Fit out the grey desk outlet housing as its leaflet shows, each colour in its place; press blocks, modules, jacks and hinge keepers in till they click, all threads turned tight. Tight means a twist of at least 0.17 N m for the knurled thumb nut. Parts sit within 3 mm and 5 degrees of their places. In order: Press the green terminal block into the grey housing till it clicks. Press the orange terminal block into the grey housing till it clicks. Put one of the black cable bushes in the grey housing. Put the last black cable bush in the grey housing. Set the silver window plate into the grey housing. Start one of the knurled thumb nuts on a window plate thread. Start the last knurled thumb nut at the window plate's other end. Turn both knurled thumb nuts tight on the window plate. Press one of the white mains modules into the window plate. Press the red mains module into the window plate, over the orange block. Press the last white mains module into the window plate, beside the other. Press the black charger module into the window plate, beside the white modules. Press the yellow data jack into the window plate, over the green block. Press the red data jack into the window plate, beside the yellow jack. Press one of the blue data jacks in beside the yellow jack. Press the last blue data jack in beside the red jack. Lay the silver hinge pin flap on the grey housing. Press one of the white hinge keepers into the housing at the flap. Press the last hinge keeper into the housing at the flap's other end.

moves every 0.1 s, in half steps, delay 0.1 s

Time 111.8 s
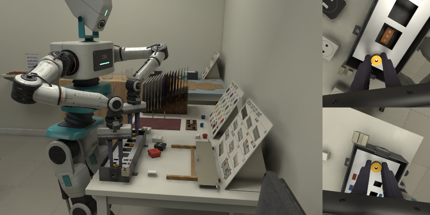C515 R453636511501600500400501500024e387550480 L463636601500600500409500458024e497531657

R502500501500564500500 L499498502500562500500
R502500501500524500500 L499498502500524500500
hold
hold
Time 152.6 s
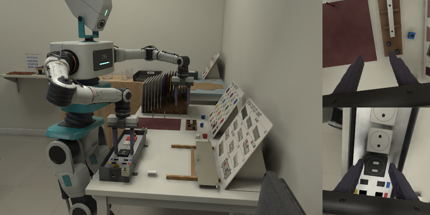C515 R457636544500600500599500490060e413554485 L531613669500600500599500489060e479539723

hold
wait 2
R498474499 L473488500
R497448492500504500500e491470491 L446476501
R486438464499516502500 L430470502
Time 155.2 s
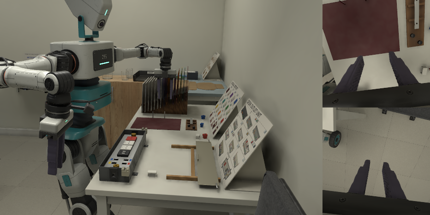C515 R418603440485599504492503400030e366538481 L505602669500600499599500489060e467537734

R484490446494522504500
R492494470
R498498490497502501500
hold
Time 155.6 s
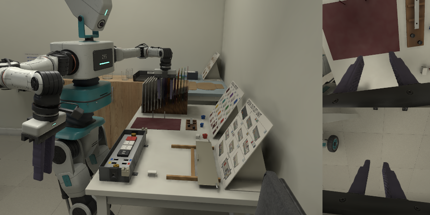C515 R415602430484599504478501402030e372539480 L505602669500600500599500489060e467537734

hold
B500500502
B499500507
B498500515
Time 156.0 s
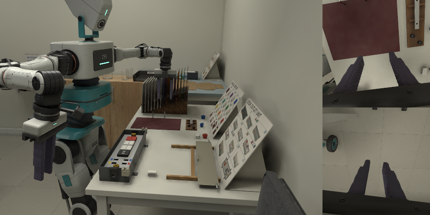C515 R416602430484599504479500402030e373539480 L504602670500600500600500490060e466537735

B497500524
R504500502 L499500502 B496500532
B495500540
L499500502 B494500547
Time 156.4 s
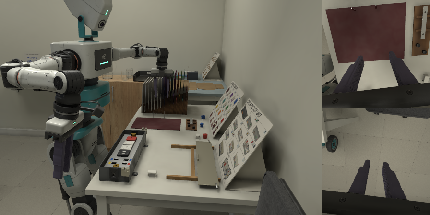C515 R430602433483599502487500401030e381539479 L499602679500600500600500498060e458537740

B493499553
R502500501 B492499559
B492500564
B491500569
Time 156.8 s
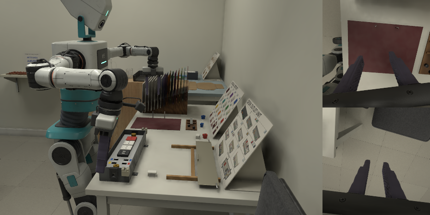C515 R461602445483599499506500400030e406539481 L481602699500600500598500517060e426537752

L499502502 B491499573
B490499577
R501500498 B490499579
B490499580
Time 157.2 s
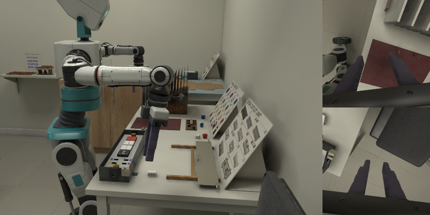C515 R491602464484599496526500404030e427539486 L459602717500600500593500537060e399537756

B490499581
B490500582
B490500581
B490499579
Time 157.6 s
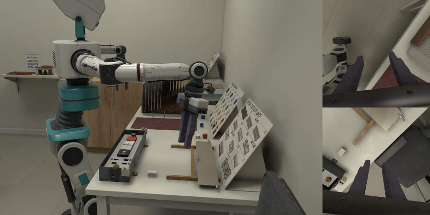C515 R522602494485599492550500413030e454539500 L427602731501600500581500559060e360537755

B490499576
B491499572
B491500568
B492500564
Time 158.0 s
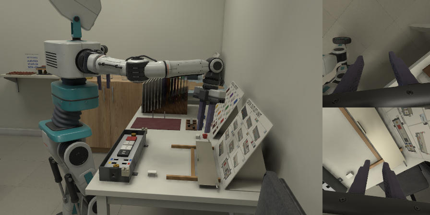C515 R543602528487599488568500427030e476539519 L396602737501600500565500576060e325537744

B493500559
B493499552
B494499545
R499500497 B495500538
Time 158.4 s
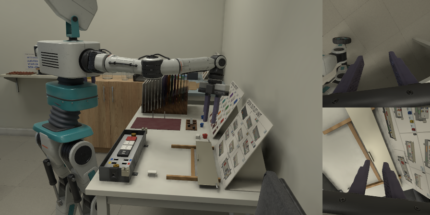C515 R553602556490599486580500440030e489539536 L372602737501600500551500586060e300537731

L502500501 B496500531
L502500501 B497500523
R501502498 B499500515
R500502496 L503500499 B500500507
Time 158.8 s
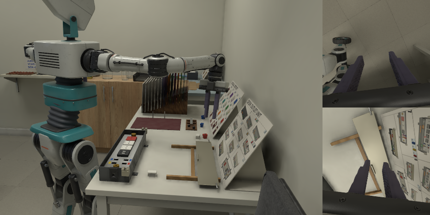C515 R556602572491599485585500447030e495539548 L360602735501600500543500590060e286537721

B504500506
B514500512
B526501524
R503502508 L500502504 B538501535
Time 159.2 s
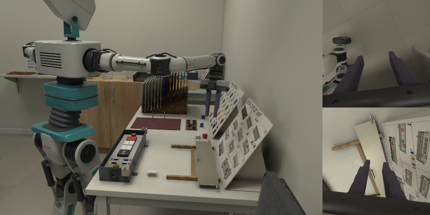C515 R559602579492599486586500450030e498539551 L359601737501600500540499592060e286537721

B547502543
R501500503 B555502550
B560503555
B563503558
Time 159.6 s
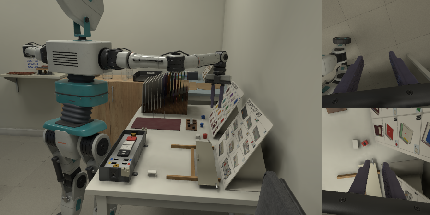C515 R574602625494599485593500462030e515539585 L353602753501600500527500596060e283537726

R499498502 B563504559
R499498502 B562504557
B558503554
B552502548
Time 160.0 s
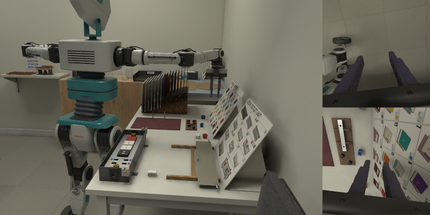C515 R582602692497599483598500481030e534539647 L341602774501600500508500600060e277537734

B544502541
R500500496 B534501532
R500498496 B523501522
B511500511
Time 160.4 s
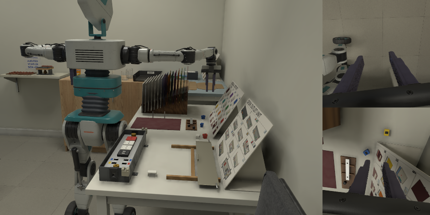C515 R582602724498598483600500491030e538539673 L334602783501600500498500600060e274537736

R501500494 L501498498
R501500494
hold
hold
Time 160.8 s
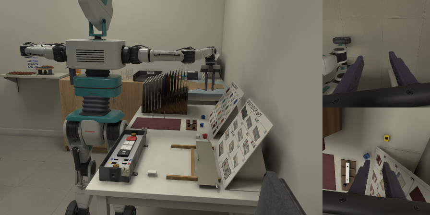C515 R582602726499599483600500492030e538539678 L333602783500600500497500600060e273537737

hold
hold
R502506501
R513532511
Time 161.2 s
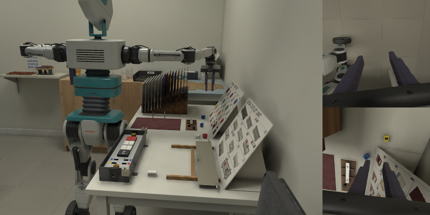C515 R582602727499599483600500492030e538539678 L333602783500600500497500600060e273537737

R524562520
R530584525500498500500
R529592527
R523594522
